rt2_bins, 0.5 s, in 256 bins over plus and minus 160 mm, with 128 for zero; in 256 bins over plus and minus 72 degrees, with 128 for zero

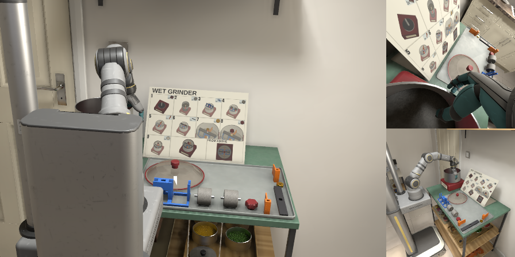R 577 94 987, 20 43 -88, -19 -87 -46, 48, tips 13 10 105, 20 71 105, 5 70 105. Base. Camera -789 -238 1506, 93 6 -37, 8 -100 4

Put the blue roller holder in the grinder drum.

0 128 129 143 113 132 126 118 128 128 128 128 128 128 128 128 128 128 128 128
